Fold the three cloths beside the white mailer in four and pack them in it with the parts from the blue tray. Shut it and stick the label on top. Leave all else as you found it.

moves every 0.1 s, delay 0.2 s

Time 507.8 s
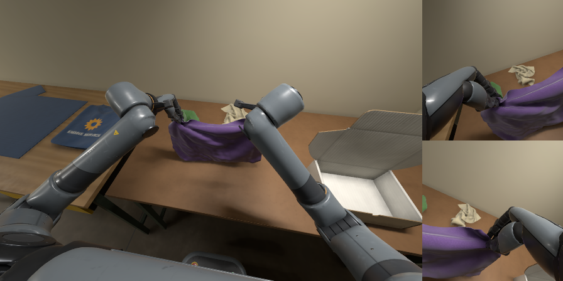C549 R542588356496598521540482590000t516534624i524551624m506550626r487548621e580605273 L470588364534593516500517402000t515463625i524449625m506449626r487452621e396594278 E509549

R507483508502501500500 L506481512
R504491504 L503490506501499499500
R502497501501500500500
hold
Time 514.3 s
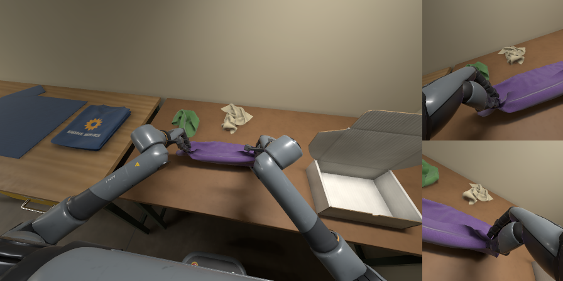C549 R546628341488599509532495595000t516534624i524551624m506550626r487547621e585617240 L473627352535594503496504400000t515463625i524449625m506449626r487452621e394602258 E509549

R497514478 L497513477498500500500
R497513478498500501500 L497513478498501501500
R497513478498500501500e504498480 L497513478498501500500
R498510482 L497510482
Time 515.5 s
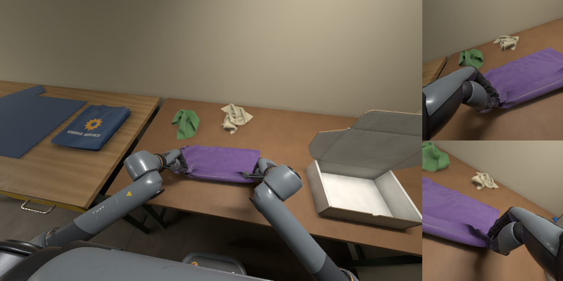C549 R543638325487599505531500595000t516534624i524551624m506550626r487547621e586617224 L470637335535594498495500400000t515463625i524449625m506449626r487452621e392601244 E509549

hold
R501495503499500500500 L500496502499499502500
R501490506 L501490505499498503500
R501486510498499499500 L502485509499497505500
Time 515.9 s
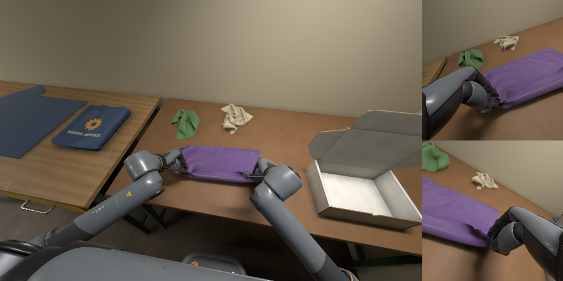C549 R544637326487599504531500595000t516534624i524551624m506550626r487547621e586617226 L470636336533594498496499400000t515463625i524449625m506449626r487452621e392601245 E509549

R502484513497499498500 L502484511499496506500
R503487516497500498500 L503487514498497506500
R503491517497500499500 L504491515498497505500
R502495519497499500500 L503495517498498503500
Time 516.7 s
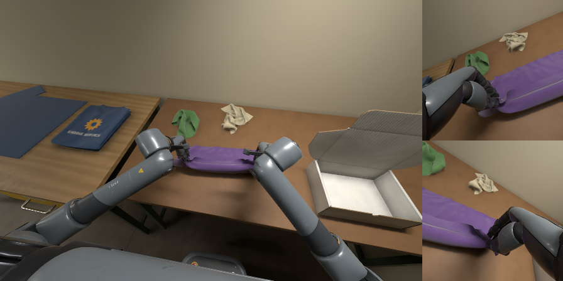C549 R546630340488599496530507595000t516534624i524551624m506550626r487547621e584617244 L472629349524597494502493400000t515463625i524449625m506449626r487452621e397602264 E509549

R503501521498500501500 L503501519498501500500
R503503520498500501500 L503504518498501500500
R503507519 L502508518498500500500
R503511518499500500500 L502511518498500500500
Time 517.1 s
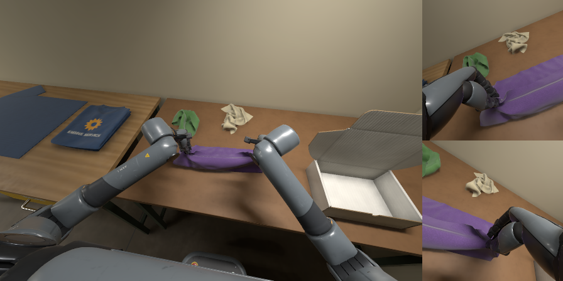C549 R547631348487599493530511595000t516534624i524551624m506550626r487547621e582615252 L473630356524597491500490400000t515463625i524449625m506449626r487452621e400602272 E509549

R503514518498500500500 L503513517
R503515517498500501500 L503515515499501500500
R502515515 L502516513
R502515513501500500500 L502515512
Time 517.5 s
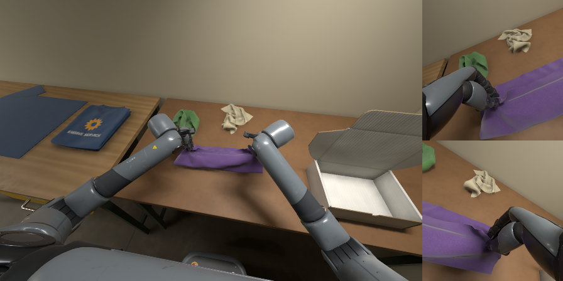C549 R548638356486598490529514595000t516534624i524551624m506550626r487547621e581613258 L475636364524596487500487401000t515463625i524449625m506449626r487452621e404603277 E509549

R502516511502500499500 L501516511502499500500
R501517510503500499500 L501517509503499500500
R501518509503500499500 L501518508503499500500
R501515507 L501515506
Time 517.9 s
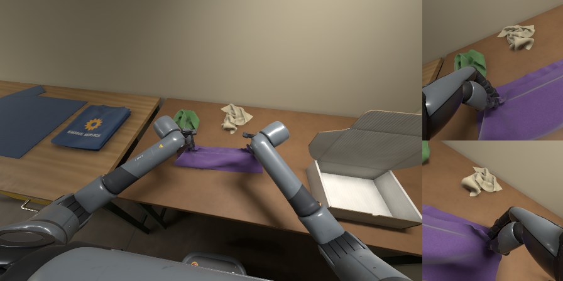C549 R548644361487599492529512595000t516534624i524551624m506550626r487547621e580613259 L475643368524597489500489401000t515463625i524449625m506449626r487452621e407604278 E509549

R501511505502500500500 L501512504502499500500
R501506502
hold
L500500499
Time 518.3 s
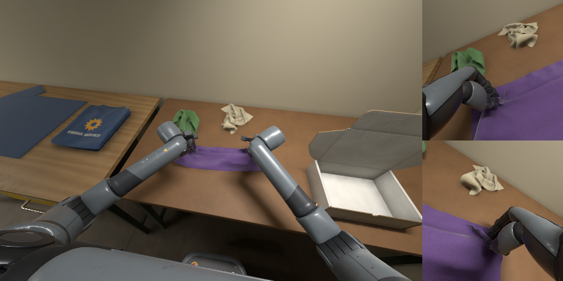C549 R549649363487599494529509595000t516534624i524551624m506550626r487547621e579614259 L475648371524597492501491400000t515463625i524449625m506449626r487452621e409606277 E509549

hold
hold
hold
R500500501500502499500 L500500501500497501500
R500499502500504499500 L499499502500494502500
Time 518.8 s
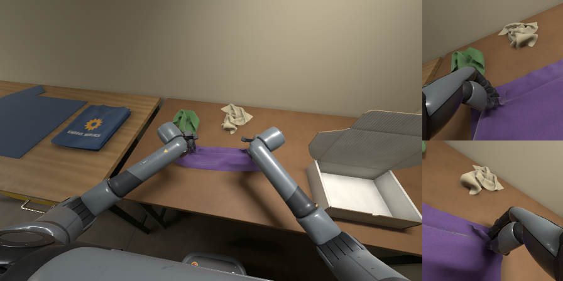C549 R549649363487599495530509595000t516534624i524551624m506550626r487547621e579614259 L475648371524597492502492400000t515463625i524449625m506449626r487452621e409606277 E509549

R500499504501507499500 L499499503500490503500
R501500505501508498500 L499500504501487503500
R501500504501509498500e496499506 L499500504501486504500
R501500503500509498500 L499500504500486505500
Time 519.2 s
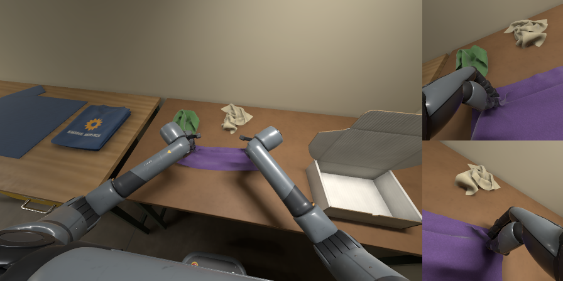C549 R549649365489599497538507592000t516534624i524551624m506550626r487547621e577614260 L475648372521598496515492402000t514463625i524449625m506449626r487452621e412608278 E509549

R502500503500509497500 L499500503500486505500
R501500503501509498500 L498501503500486505500e511502506
R501500502501509498500 L498500502501486504500
R501500501501509498500 L498500502501486504500
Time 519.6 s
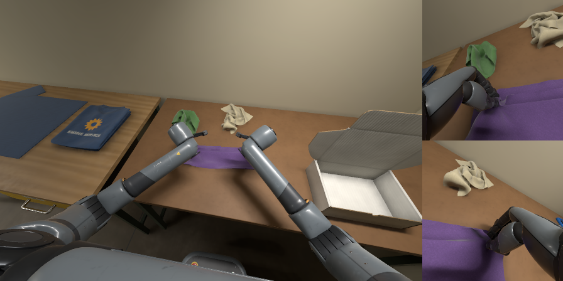C549 R550649366492600499551505586000t516534624i524551624m506550626r487547621e575613263 L474648373516599500536494407000t514463625i524449625m506449626r487452621e417609280 E509549

R501500500500510498500 L498501500499486505500
R501501500499510498500 L498501500498486505500
R501502500499510498500 L498501501498486504500
R501503500498509498500 L497503501497486503500
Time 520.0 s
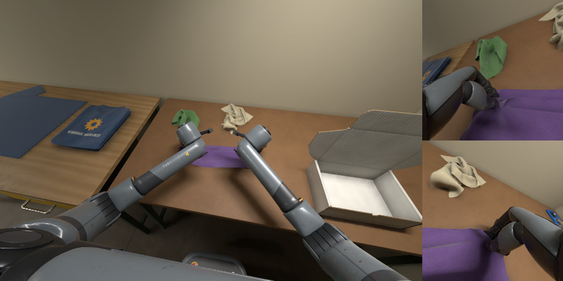C549 R550649367495600500564503577000t516534624i524551624m506550626r487547621e571614264 L473648374509600502558496418000t514463625i524449625m506448626r487452621e424610283 E509549

R501503500498509498500 L497503501497486504500
R502503500498510498500e498496508 L498504500497487504500
R502503500499508498500e503495508 L498503499498490503500
R502502500499505499500 L498503499499492502500
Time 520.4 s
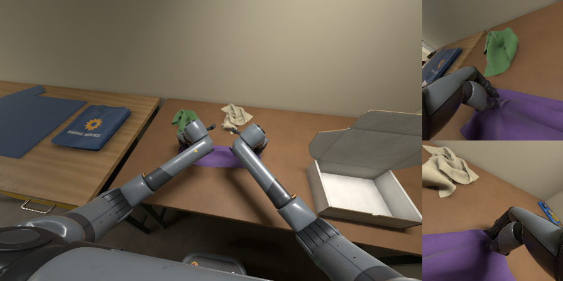C549 R551650367497600498573504568000t516534624i524551624m506550626r487547621e568612268 L472649374505600499571496430000t514463625i524450625m506448626r487452621e431610286 E509549

R501501500499503500500e502497503 L498502500499496502500
R501500500500501500500 L498502500
R501500500
L499502500500500500500m500509495
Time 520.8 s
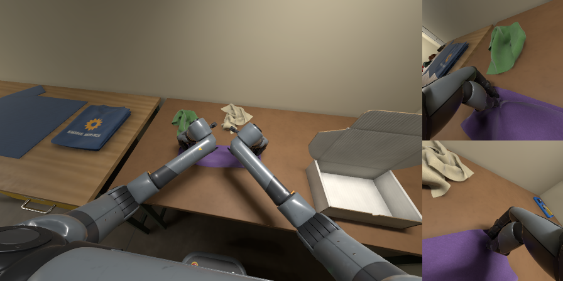C549 R551651367498600498577503564000t516534624i524551624m506550626r487547621e569611269 L472649374503600498576496436000t514463625i524450625m506448626r487452621e433610287 E509549

hold
Rt503518494i499493497m500494496r500501500 Lt505476492i499511496m500508496r500499500
Rt502508497i500503500m500504498r499508501 Lt504489496i500497500m500498498r499492501
Rt501492499i501513501m500516500r498520502 Lt503509499i502482501m500484499r498482501
Rt500482500i502523501m500524501r498526500 Lt503520500i502474500m500476499r498473500
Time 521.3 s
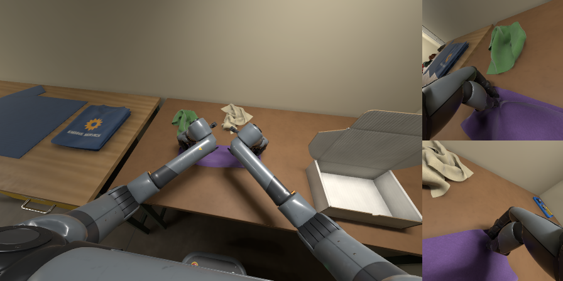C549 R551651367498600498577503564000t516535624i524552624m506551625r487550621e569611269 L472649374503600498577496436000t514463625i524449625m506447626r487450621e433610287 E509549

Rt500479500m500518500r498518499 Lt501524499i502477499m500479499r498480499
Rt500488501i501514500m500512499r499508498 Lt500515499m500489499
Rt500496500m500506499r499506499 Lt500505499i500496499r500495500
hold
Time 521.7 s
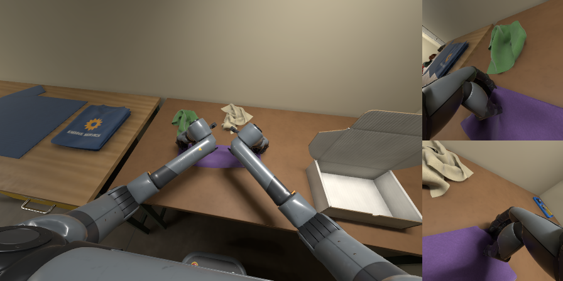C549 R551651367498600498577503564041t517516623i526574625m506574625r485574621e569611269 L471650374503600498577496436044t517484624i526423625m506423624r485425621e433610287 E509549

Rr500503500
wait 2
R500500500
R500501500
L500501500
hold
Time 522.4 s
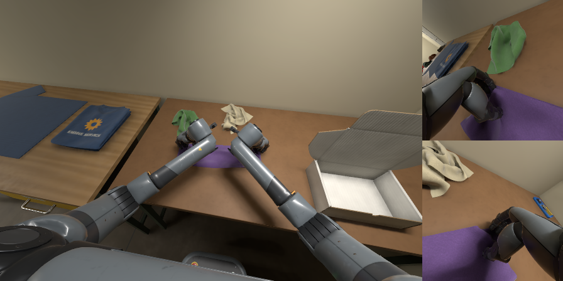C549 R551651367498600498577503564045t517516624i526577625m506577625r485578621e569611269 L471650374503600498576496436045t517484623i526423624m506422624r485422621e433610287 E509549

R500501500
hold
hold
R500501500
Rm500501500
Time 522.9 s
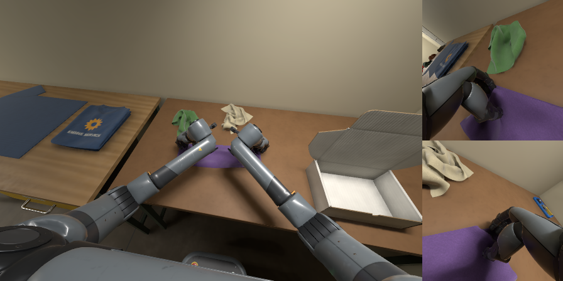C549 R551651367498600498577503564045t517516624i526577625m506578624r485578621e569611269 L471650374503600498576496436045t517484623i526423624m506422624r485422621e433610287 E509549

hold
Ri500501500
hold
R500501500
hold
L500501500
R500497500500499500500 L500496500500501500500
R500486500501496500500 L500486500501504501500
R500476500501494499500 L499477500501506502500
R500472499501493498500 L499473500501506502500
R500476499501494499500 L500477500501505501500
